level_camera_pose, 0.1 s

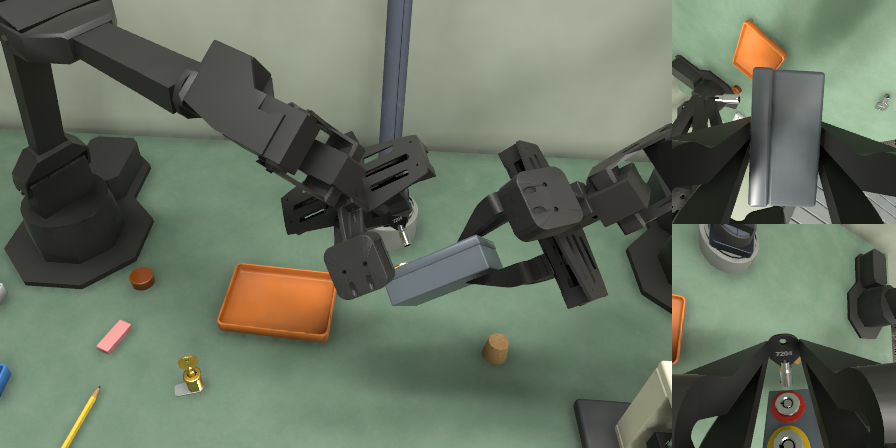R 61 432 454, 49 78 39, 85 -53 -1, 21. L 131 427 384, -67 73 14, 31 44 -84, 33. Camera 654, 0 70 71, 100 0 0
R515608363549578539585447499021 L533607346433573514531544416033

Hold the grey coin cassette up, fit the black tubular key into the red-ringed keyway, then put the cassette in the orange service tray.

R516608363549578540585447499016 L533607346433573514531544416023
